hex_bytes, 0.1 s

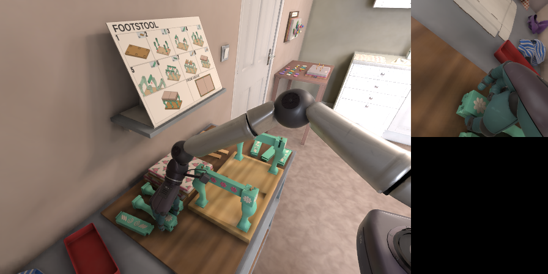R -115 610 417, 0 100 0, -53 0 -85, 32, tips 15 14 124, 15 79 126, 6 44 74, -9 40 66, -21 39 60. Base. Camera 659, 1 55 84, 100 -1 0

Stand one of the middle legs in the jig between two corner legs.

800800800800800800AE88048298088057D7802800800800800800800800800800800800800
